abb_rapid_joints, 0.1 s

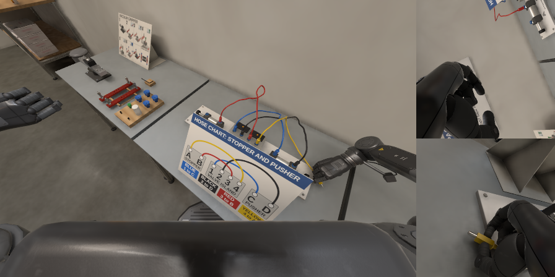R joints 39 75 -73 66 -52 85 46, 252 -493 10, -9 11 -99, -32 94 13, 1, tips 19 35 106, 19 58 108, 7 45 63, -10 42 56, -21 41 51. L joints 70 117 -80 114 2 40 7, 372 449 368, 96 -1 -27, 0 100 -5, 16, tips 17 -26 106, 17 -69 108, 6 -44 74, -10 -40 66, -21 -39 60. Torso joints 340. Base. Head 0 56. Camera 66 0 639, 55 0 -84, 0 -100 0
T_ROB_R: MoveAbsJ [38.9,75.2,-73.1,65.8,-51.6,84.9,46.4], vmax, fine, tool0;
T_ROB_R: g_MoveTo 1.3;
T_ROB_R: Set_thumb [18.7,35.4,106.1];
T_ROB_R: Set_index [18.6,58.4,107.8];
T_ROB_R: Set_middle [6.6,45.0,62.6];
T_ROB_R: Set_ring [-10.2,41.7,56.4];
T_ROB_R: Set_little [-21.4,40.7,51.1];
T_ROB_L: MoveAbsJ [70.2,116.6,-80.1,113.9,1.7,40.2,7.3], vmax, fine, tool0;
T_ROB_L: g_MoveTo 15.7;
T_ROB_L: Set_thumb [16.8,-25.5,106.3];
T_ROB_L: Set_index [17.0,-68.6,107.7];
T_ROB_L: Set_middle [6.3,-43.8,74.0];
T_ROB_L: Set_ring [-9.8,-40.4,65.7];
T_ROB_L: Set_little [-21.0,-39.4,59.7];
Set_torso [339.8];
Set_base [0.0,0.0,0.0];
Set_head [-0.1,55.9];

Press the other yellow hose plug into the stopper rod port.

T_ROB_R: MoveAbsJ [39.8,80.5,-71.1,69.8,-48.7,86.0,46.2], vmax, fine, tool0;
T_ROB_R: g_MoveTo 0.0;
T_ROB_R: Set_thumb [20.6,54.4,93.7];
T_ROB_R: Set_index [22.5,39.4,94.6];
T_ROB_R: Set_middle [6.6,44.5,62.8];
T_ROB_R: Set_ring [-10.2,43.7,55.4];
T_ROB_R: Set_little [-21.4,41.7,51.1];
T_ROB_L: g_MoveTo 15.6;
T_ROB_L: Set_thumb [17.1,-25.1,106.1];
T_ROB_L: Set_index [17.3,-68.9,107.6];
T_ROB_L: Set_middle [6.3,-43.8,73.9];
T_ROB_L: Set_ring [-9.9,-40.4,65.5];
T_ROB_L: Set_little [-21.7,-39.5,59.4];
Set_base [0.1,0.1,0.0];
Set_head [-0.1,55.8];
